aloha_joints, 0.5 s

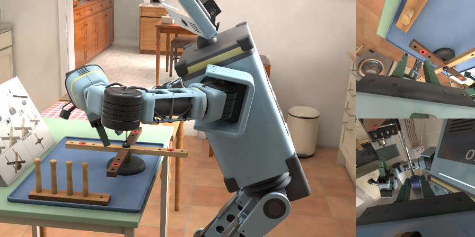R joints 73 31 -63 95 -24 70 -90, 375 0 211, -56 81 21, -82 -57 -2, 27. L joints 125 51 -96 112 116 -91 -95, 403 210 189, -31 -14 -94, 41 -91 1, 42. Torso joints 418. Base. Camera 46 1662 759, 8 -95 -32, -99 -10 4
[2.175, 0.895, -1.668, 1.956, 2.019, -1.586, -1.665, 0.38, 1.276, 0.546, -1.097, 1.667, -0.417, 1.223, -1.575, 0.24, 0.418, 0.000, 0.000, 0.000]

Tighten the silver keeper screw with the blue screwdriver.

[2.176, 0.895, -1.668, 1.955, 2.019, -1.586, -1.665, 0.38, 1.050, 0.735, -1.001, 2.033, -0.500, 0.643, -1.634, 0.00, 0.418, 0.000, 0.000, 0.000]
